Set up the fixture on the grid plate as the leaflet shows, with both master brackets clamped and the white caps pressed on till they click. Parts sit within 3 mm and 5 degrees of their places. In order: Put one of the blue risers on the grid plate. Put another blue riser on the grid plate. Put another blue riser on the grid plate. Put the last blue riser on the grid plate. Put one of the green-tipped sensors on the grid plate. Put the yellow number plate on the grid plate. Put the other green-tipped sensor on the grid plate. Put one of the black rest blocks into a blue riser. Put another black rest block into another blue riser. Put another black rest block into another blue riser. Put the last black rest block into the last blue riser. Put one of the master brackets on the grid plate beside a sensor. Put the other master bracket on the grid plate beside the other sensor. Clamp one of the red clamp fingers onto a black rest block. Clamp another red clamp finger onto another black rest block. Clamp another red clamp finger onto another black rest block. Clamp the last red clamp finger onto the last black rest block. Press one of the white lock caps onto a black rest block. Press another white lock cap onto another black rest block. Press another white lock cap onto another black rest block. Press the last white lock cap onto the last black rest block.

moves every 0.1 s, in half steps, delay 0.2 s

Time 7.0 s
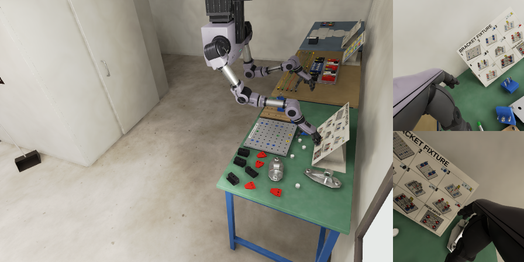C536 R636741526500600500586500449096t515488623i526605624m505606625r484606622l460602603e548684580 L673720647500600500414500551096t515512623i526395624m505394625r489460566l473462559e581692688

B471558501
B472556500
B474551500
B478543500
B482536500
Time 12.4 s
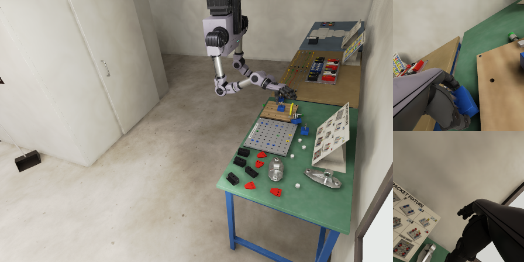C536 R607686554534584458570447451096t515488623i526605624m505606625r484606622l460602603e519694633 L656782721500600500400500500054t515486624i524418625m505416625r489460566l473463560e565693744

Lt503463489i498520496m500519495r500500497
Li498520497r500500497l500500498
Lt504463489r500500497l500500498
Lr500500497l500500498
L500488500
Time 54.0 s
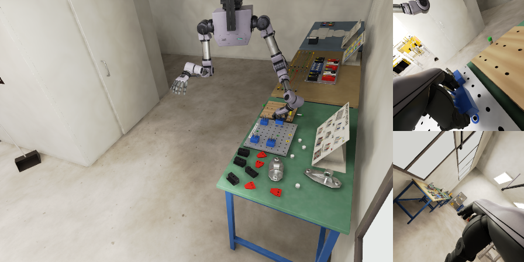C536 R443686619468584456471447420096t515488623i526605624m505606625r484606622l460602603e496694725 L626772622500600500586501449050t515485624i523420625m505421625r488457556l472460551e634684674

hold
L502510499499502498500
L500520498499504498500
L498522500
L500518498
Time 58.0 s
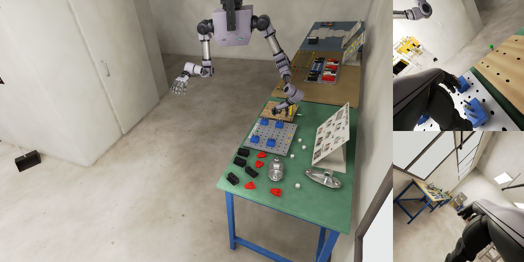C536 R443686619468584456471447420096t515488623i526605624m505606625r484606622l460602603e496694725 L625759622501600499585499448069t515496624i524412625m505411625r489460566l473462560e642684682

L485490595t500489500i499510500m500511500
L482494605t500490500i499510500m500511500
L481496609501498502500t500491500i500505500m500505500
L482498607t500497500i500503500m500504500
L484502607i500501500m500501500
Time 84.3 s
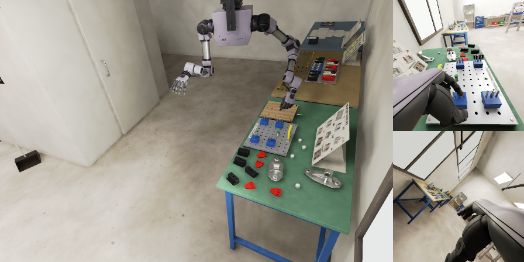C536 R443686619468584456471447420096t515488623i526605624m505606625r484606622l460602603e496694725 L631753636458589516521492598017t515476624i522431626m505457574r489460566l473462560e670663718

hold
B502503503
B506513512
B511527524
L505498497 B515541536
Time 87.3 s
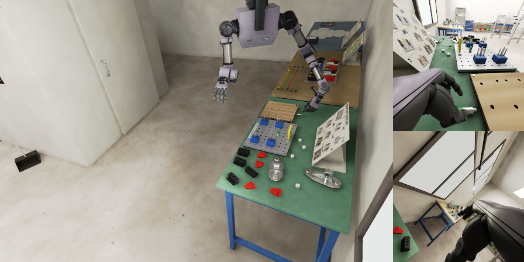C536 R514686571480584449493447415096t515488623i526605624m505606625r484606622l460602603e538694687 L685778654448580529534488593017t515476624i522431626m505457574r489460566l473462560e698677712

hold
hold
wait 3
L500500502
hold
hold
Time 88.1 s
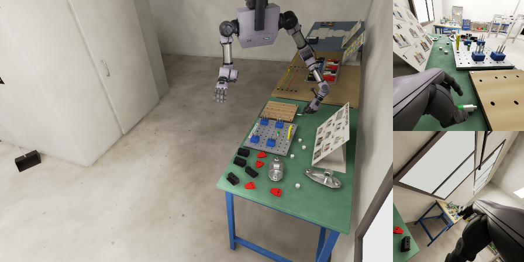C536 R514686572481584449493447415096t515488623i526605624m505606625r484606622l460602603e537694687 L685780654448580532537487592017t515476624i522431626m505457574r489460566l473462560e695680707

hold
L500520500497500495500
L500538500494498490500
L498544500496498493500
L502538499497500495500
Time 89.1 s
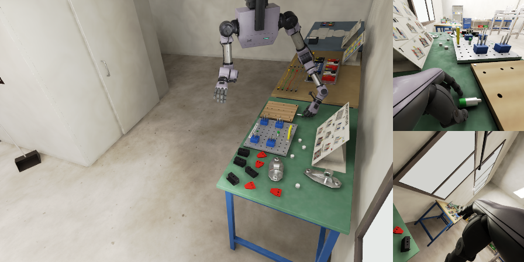C536 R514686571481584449493447415096t515488623i526605624m505606625r484606622l460602603e538694687 L685790654452583529536489593017t515476624i522431626m505457574r489460566l473462560e691683700

Lt500495500i500505500
hold
Lt500496500i500505500
Lt500496500i500505500
Lt500496500i500505500
Lt500496500i500506500
Lt500496500i500502500
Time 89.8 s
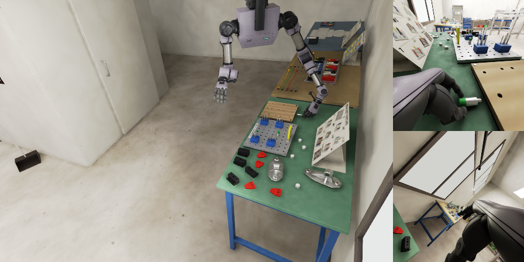C536 R514686571481584449493447415096t515488623i526605624m505606625r484606622l460602603e537694687 L685790654452583529536489593008t515470624i522437626m505457574r489460566l473462560e691683700

Lt500493498i499508497m500500499r500500499l500500499
Lt501486495i499515494m500500497r500500497l500500497
Lt502479492i498521490
Lt502482493i499518492m500500497r500500497l500500497
Lt502480493i498519492m500500497r500500497l500500498
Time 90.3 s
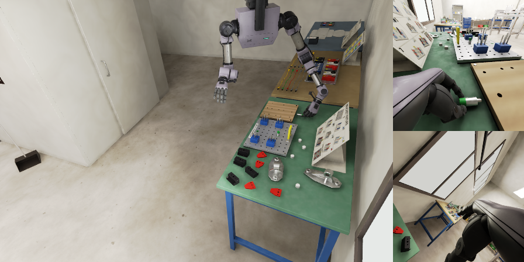C536 R514686572481584449493447415096t515488623i526605624m505606625r484606622l460602603e537694687 L686790654452583529536488593004t515468624i522440626m505457573r489460565l473462559e691683700

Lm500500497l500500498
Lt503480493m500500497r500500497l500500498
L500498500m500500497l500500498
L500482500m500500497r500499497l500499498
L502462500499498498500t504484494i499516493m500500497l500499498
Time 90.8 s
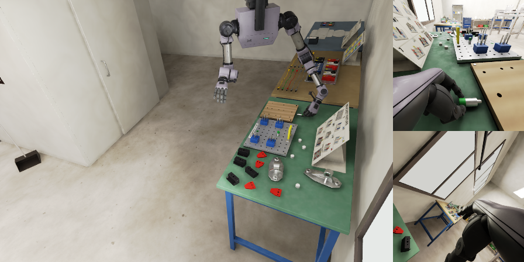C536 R514686572481584449493447415096t515488623i526605624m505606625r484606622l460602603e537694687 L685790654452583529536488593003t514467624i521441625m505456568r489460560l473462555e691683701

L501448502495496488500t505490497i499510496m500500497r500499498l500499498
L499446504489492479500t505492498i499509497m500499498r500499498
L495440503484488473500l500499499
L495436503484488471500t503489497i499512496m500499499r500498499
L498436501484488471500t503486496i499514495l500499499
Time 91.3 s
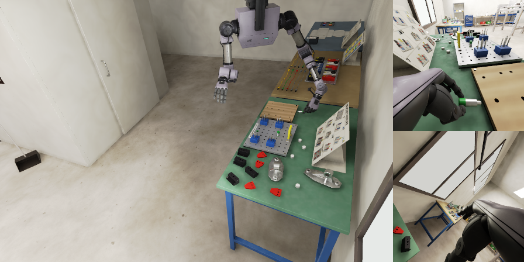C536 R514686571481584449493447415096t515488623i526605624m505606625r484606622l460602603e537694687 L686780654459588524532489594004t514467624i522441625m505456563r488459557l473461552e696677717

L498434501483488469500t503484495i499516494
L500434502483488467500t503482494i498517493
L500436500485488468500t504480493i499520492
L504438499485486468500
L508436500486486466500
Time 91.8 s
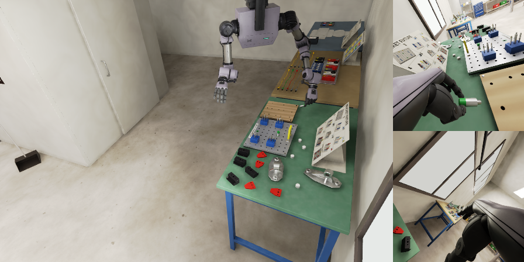C536 R514686572481584449493447415096t515488623i526605624m505606625r484606622l460602603e537694687 L686763655484598508520495598004t514467624i522441625m505455563r488457556l472460551e696665738

L512440501488488466500
L517444498488488464500
L525452498490488465500
L536458497490488465500
L549474494491488463500
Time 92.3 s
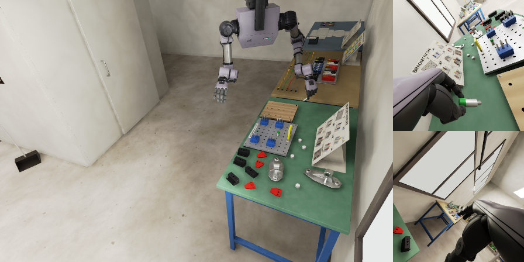C536 R514686572481584449493447415096t515488623i526605624m505606625r484606622l460602603e537694687 L690746654513599497508502600004t514467624i521441626m505455563r488457556l472460551e689660750

L553492493492488465500
L549502492493488469500
L543504494496490474500t505483494i499516493
L534504496497492479500t504489497i499510496
L524502496498494483500t504492498i499508497
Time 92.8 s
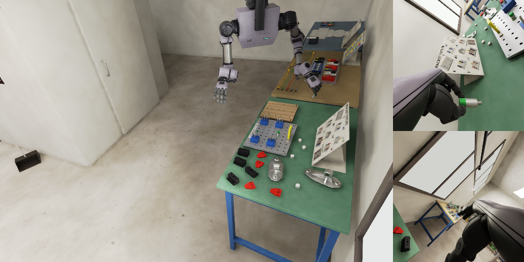C536 R514686572481584449493447415096t515488623i526605624m505606625r484606622l460602603e537694687 L702740652543590492499509600004t514467624i521441626m505455563r488457556l472460551e690659750

L513500497
hold
hold
hold
B500499500
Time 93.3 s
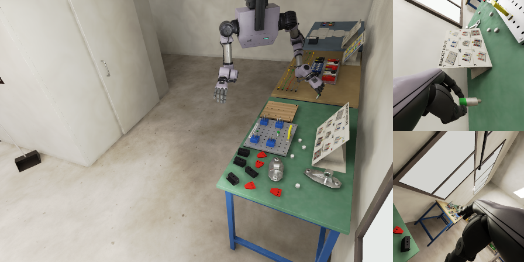C536 R514686571481584449493447415096t515488623i526605624m505606625r484606622l460602603e537694687 L708740651553584493496511599005t516468624i522440626m505455563r488457556l472460551e689662749

B501496501
B503491502
B505484503
B508477505
B510470507
L498500500 B512465508
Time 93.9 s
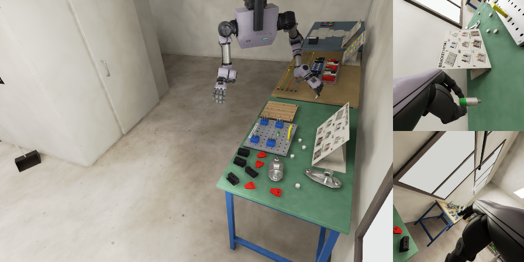C536 R511686570481584449493447415096t515488623i526605624m505606625r484606622l460602603e534694686 L705740651553584494495511599005t516468624i522440626m505455563r488457556l472460551e685662748

Lt501491498 B514459510
B516453511
B518449512
B519445513
B521440514
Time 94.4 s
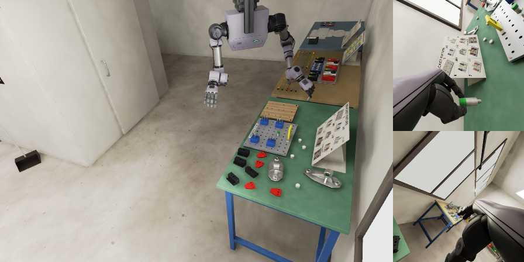C536 R496686561482584449496447415096t515488623i526605624m505606625r484606622l460602603e515694677 L687740648554584495492511599005t515468624i522441626m505455563r488457556l472460551e664662744

B522437515
B523436515
B524433516
B524431516
B525429517
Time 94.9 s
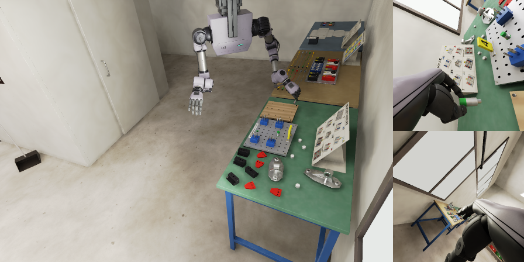C536 R472686544485584448500447415096t515488623i526605624m505606625r484606622l460602603e485694662 L658740642554584498487511599005t515468624i522440626m505455563r488457556l472460551e630661737

B524431517
B524431517
B524433516
B524434515
B522437514
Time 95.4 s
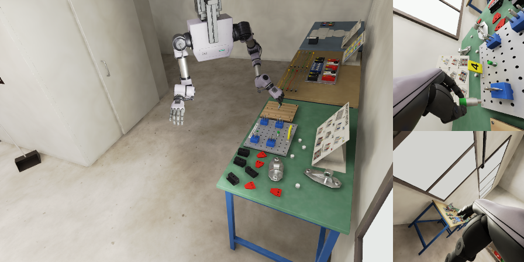C536 R445686524488584447505447415096t515488623i526605624m505606625r484606622l460602603e450694642 L625740632554584501481511598005t515468624i522440626m505455563r488457556l472460551e591662726

B521440514
B520443514
B518447513
B516453511
B515457510
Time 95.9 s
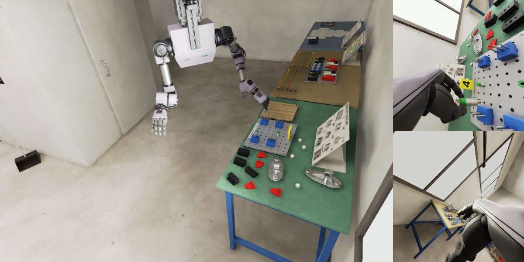C536 R421686504491584446510447416096t515488623i526605624m505606625r484606622l460602603e421694622 L595740622553584504475511596005t515468624i522440626m505455563r488457556l472460551e556662713

B513463509
B510469507
B508475506
B506482504
B504488503
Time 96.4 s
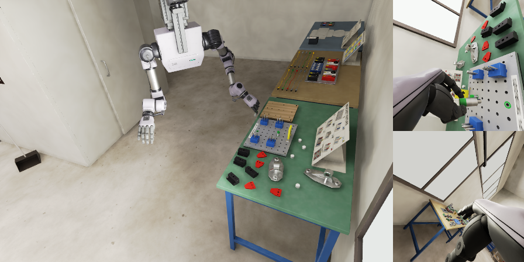C536 R407686491493584446513447416096t515488623i526605624m505606625r484606622l460602603e402694609 L576740615553584506472511595005t515468624i522440626m505455563r488457556l472460551e534662705

hold
hold
hold
hold
hold
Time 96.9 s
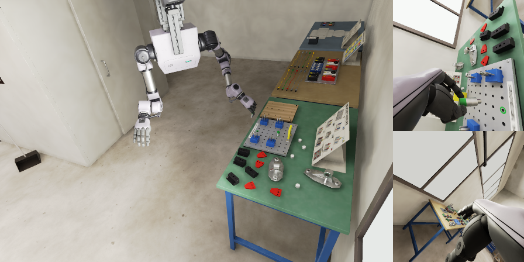C536 R403686487494584446514447416096t515488623i526605624m505606625r484606622l460602603e397694605 L571740613553584507471511595005t515468624i522440626m505455563r488457556l472460551e529662702

Lt501491497
hold
hold
L518502502501498494500
L534508502501496486500
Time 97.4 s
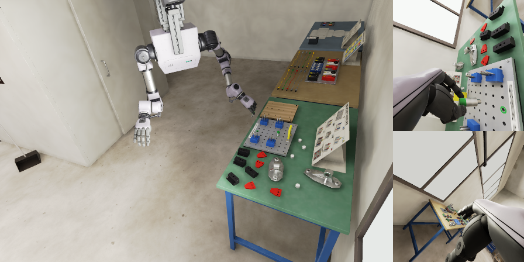C536 R403686487494584446514447416096t515488623i526605624m505606625r484606622l460602603e397694605 L572740613553584507471511595005t515468624i522440626m505455563r488457556l472460551e529662702

L533532500503494480500
L522560501503490478500
L512586501504488474500
L506594499505490472500t502489497i499510496
L500588498504492474500t502487496i499513495
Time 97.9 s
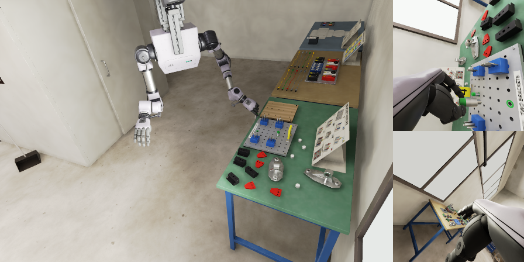C536 R403686487494584446514447416096t515488623i526605624m505606625r484606622l460602603e397694605 L578747614563577511468513594005t514468624i522440626m505455563r488457556l472460551e526668697

L499572498503492478500t503485495i499514494
L499560498504494483500t503483494i499516493
L497546497503496488500t504481493i499518492
L500524500501498494500t504480493i498519492
hold
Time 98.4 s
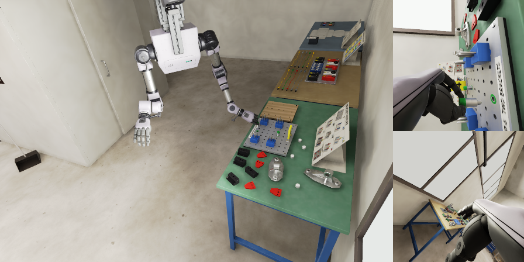C536 R403686487494584446514447416096t515488623i526605624m505606625r484606622l460602603e397694605 L579767613578560520464517592004t514467624i522441625m505455563r488457556l472460551e517683680

Lt504483495i499516494
Lt504490497i499510497
Lt504492498i499508497
hold
Lt502492498
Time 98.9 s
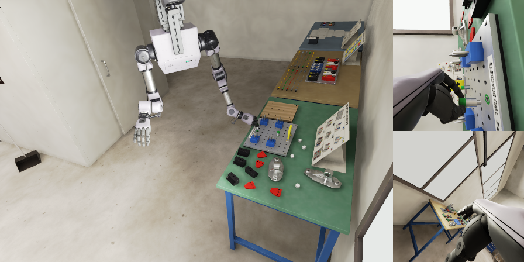C536 R403686487494584446514447416096t515488623i526605624m505606625r484606622l460602603e397694605 L579770613579558521463518591004t514467624i522440626m505455563r488457556l472460551e517685677

hold
hold
L498510500498500500500
L496520499496500499500
L496522499
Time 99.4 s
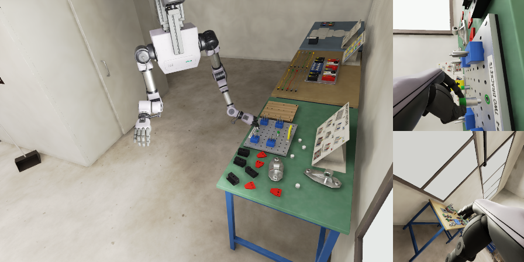C536 R403686487494584446514447416096t515488623i526605624m505606625r484606622l460602603e397694605 L579770613579558521463517591005t515468624i522440625m505455563r488457556l472460551e517685677

L498520500
L500522500
L500520500
L500512500t502490497i499510497
Lt502491497i499508497
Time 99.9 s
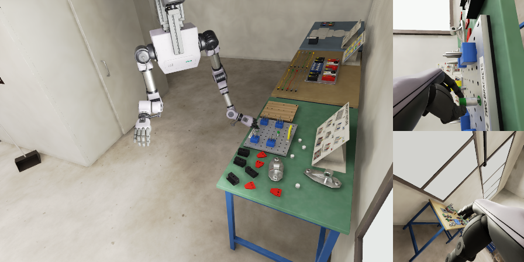C536 R403686487494584446514447416096t515488623i526605624m505606625r484606622l460602603e397694605 L579776613579558520463519591005t515468624i522440625m505455563r488457556l472460551e517687672

hold
Li499509497
Lt501494498i499507498
Lt501498500i500502500
Lt500501500i500499500
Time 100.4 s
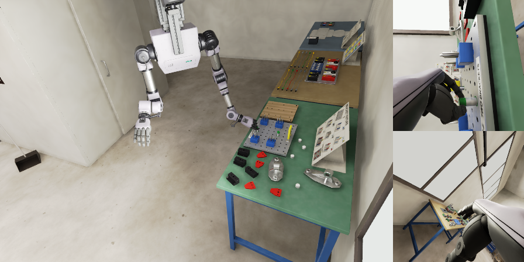C536 R403686487494584446514447416096t515488623i526605624m505606625r484606622l460602603e397694605 L579777613579558520463519591005t515467624i522440625m505455563r488457556l472460551e517687671

hold
Lt500501500
Lt500501500i500499500
Lt500503500i500497500
Lt500506500i501493500m500501503r500501503l500501502
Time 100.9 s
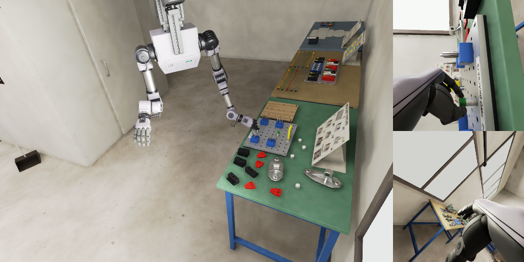C536 R403686487494584446514447416096t515488623i526605624m505606625r484606622l460602603e397694605 L579777613579558520463519591007t515469624i522438626m505455563r488457556l472460551e517687671

Lm500501506r500503506l500501504
Lt500504500r500503506l500501505
Lm500500506r500502506l500501505
Lm500500506r500500504l500501504
Lr500500503l500501503
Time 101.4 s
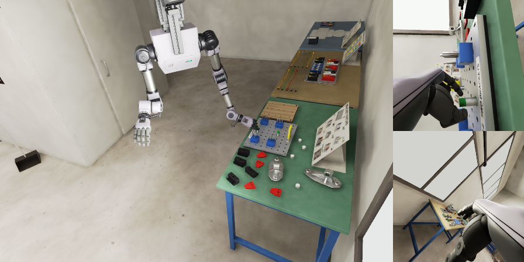C536 R403686487494584446514447416096t515488623i526605624m505606625r484606622l460602603e397694605 L579777613579558520463519591016t515475624i522431626m505456568r489459561l473461554e517687671

Lr500500502l500501502
Lm500500501
hold
hold
L500476500
L500456500
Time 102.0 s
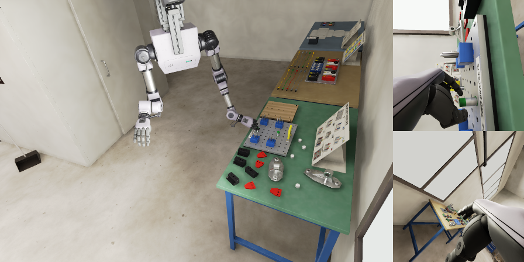C536 R403686487494584446514447416096t515488623i526605624m505606625r484606622l460602603e397694605 L579777613579558520463519591017t515476624i522431626m505456574r489460566l473463559e517687671

L501466502
hold
hold
hold
hold
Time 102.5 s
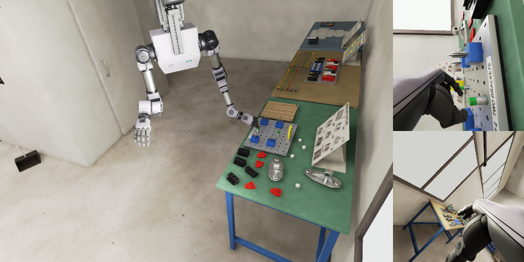C536 R403686487494584446514447416096t515488623i526605624m505606625r484606622l460602603e397694605 L579771613579558520463519591017t515476624i522431626m505456574r489460566l473463559e516685676

Lt500504501i500494501m500500504
Lt500515502i502483502m500495523
Lt500527501i503471501m500472544
Lt500530498i503472498m500448543
Lt500522497i502482496m500446525
Lm500467506
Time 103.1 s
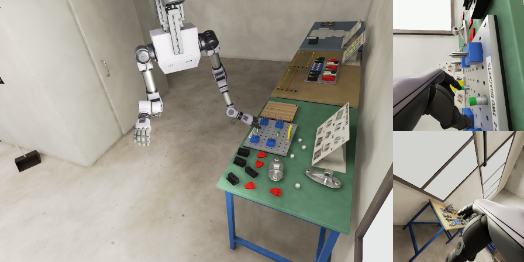C536 R403686487494584446514447416096t515488623i526605624m505606625r484606622l460602603e397694605 L579771613579558520463519591057t515496626i525406628m505442611r489460566l473463559e516685676

Lm500484500
hold
L500496500500500502500t500499501i500499500m500503500
L499482498499504504500t500495501i500502500m500509500
L497466495498510508500t500492502i499506500m500512500
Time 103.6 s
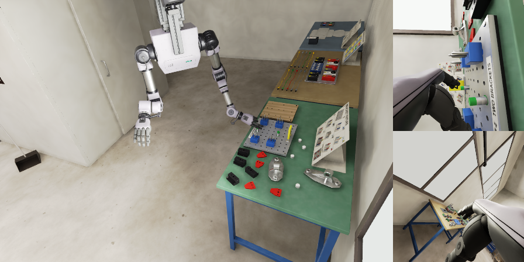C536 R403686487494584446514447416096t515488623i526605624m505606625r484606622l460602603e397694605 L579771613579558520463519591096t515512623i525399626m505394625r489460566l473463559e516685676

L491452485499516512500t500489501i499509499m500511500
L484446473498522516500t500489500i499509499m500511500
L472448454497526520500i499509500m500511500
L467456442499526522500i499510500m500511500
L461464431501528523500t500498499i499511500m500505500
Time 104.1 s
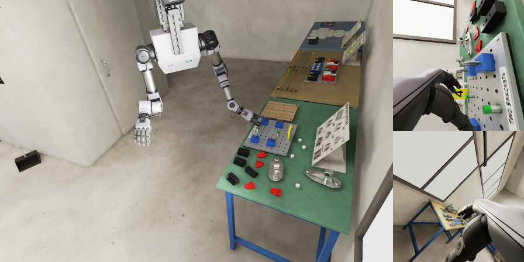C536 R403686487494584446514447416096t515488623i526605624m505606625r484606622l460602603e397694605 L576761609574566509474517595072t515498626i524410625m505412625r489460566l473463559e519680685

L460472426501528523500t500494500i500504500m500505500
L460480430501526521500t500491500i500504500
L464486438502524519500t500489500i500503500m500503500
L467490440502522517500t500498500m500502500
L471494443504520516500t501492499i499507499m500506499r500500498l500499499
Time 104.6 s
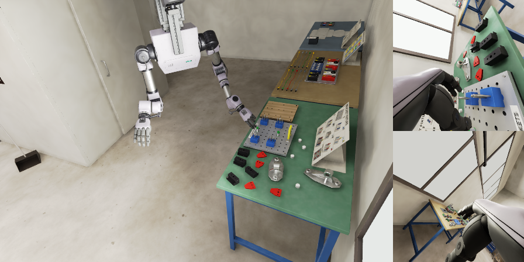C536 R403686487494584446514447416096t515488623i526605624m505606625r484606622l460602603e397694605 L565753590559580493495513599053t515490624i523421625m505422625r489460566l473463559e518679686

L470496445505520514500t500499500i500501500m500501500r500500501l500500501
L467498442506522516500t500497500i500501500r500500501l500500501
L463500433507524520500i500497500m500497500r500500501
L455502423509528523500i500498500m500498500
L455504423509530521500m500499500
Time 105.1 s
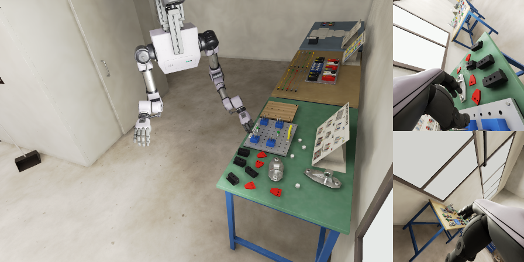C536 R403686487494584446514447416096t515488623i526605624m505606625r484606622l460602603e397694605 L556753574544589486512510599044t515484624i523425625m505424625r489460566l473463560e511686677

L456508421511530521500
L459516424513528522500
L459524424513528522500
L462530427514528520500
L465542432514528518500
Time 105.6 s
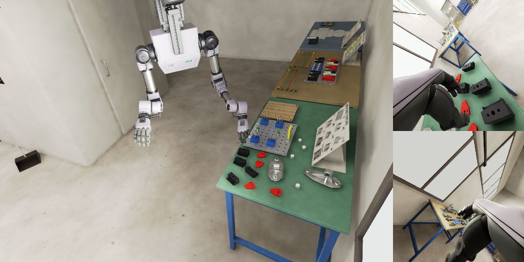C536 R403686487494584446514447416096t515488623i526605624m505606625r484606622l460602603e397694605 L544755553523596485536505593045t515483624i523423625m505423625r489460566l473462560e513692657

L470554439516528518500
L476558455515526516500
L485554469513522514500
L492550484510516511500
L498542491508512508500
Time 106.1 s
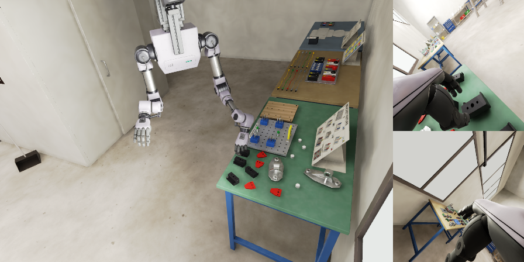C536 R403686487494584446514447416096t515488623i526605624m505606625r484606622l460602603e397694605 L535768538505600495558501582045t515483624i523423625m505423625r489460566l473462560e517693629

L500528498505508505500
hold
hold
L500504500
L500522500
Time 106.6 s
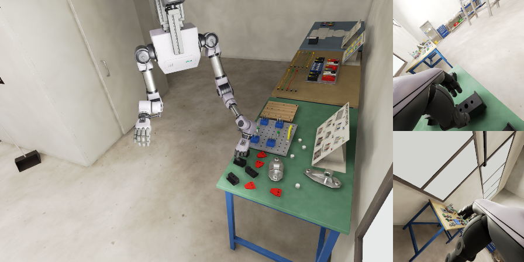C536 R403686487494584446514447416096t515488623i526605624m505606625r484606622l460602603e397694605 L534776537499600500564501577045t515483624i523423625m505423625r489460566l473462560e520689616

L500540500500498498500
L500544500
L500540500
L502522499
hold
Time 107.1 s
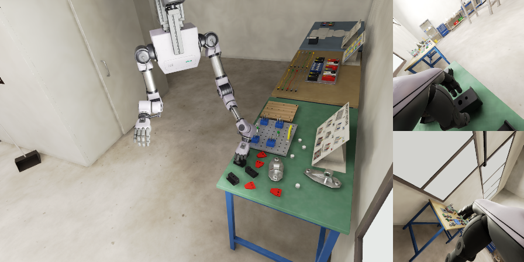C536 R403686487494584446514447416096t515488623i526605624m505606625r484606622l460602603e397694605 L534784537500600500564500577045t515483624i523423625m505423625r489460566l473462560e521688611

L500500500
hold
Lt500498500i500501500m500501500
Lt500495500i500505500m500505500
Lt500491500i499508500m500508500
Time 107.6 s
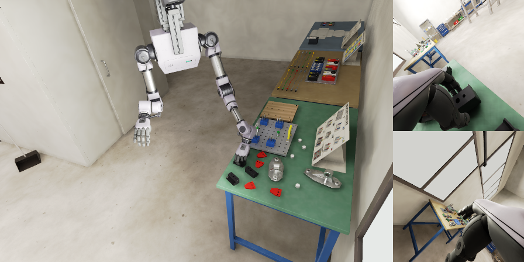C536 R403686487494584446514447416096t515488623i526605624m505606625r484606622l460602603e397694605 L534786537500600500564500577045t515483624i523423625m505423625r489460566l473462560e522686608

Lt500489500i499510500m500510500
Lt500493500
Lt501492498i500503499m500503499r500500499l500500499
Lt502478493i499509497m500508496r500500497l500500497
Lt504466486i499515495m500515493
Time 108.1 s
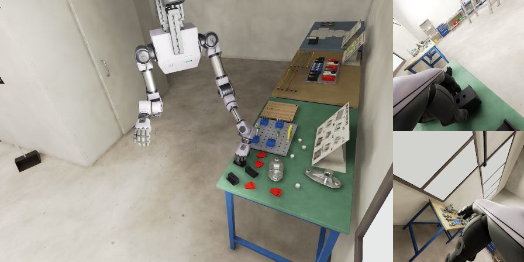C536 R403686487494584446514447416096t515488623i526605624m505606625r484606622l460602603e397694605 L534786536500600500564500577029t515475625i522432626m505432626r489460566l473462560e522686608

Li499516495r500500497l500500497
Lt503467486i498519494m500518493r500500497l500500498
Lr500500497l500500498
Lr500500497l500500498
hold
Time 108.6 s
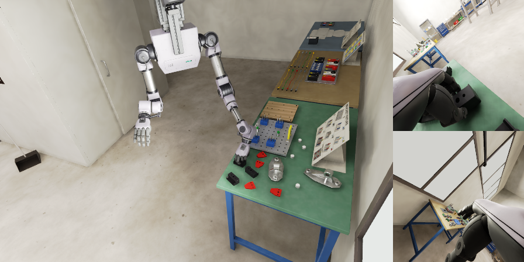C536 R403686487494584446514447416096t515488623i526605624m505606625r484606622l460602603e397694605 L534786537500600500564500577026t515472624i522431625m505431625r489460561l473462556e522686608

L500496500t505467486r500499497l500499498
L500478500
L501454502500498500500
L506434508r500499499l500499498
L509422515500498500500
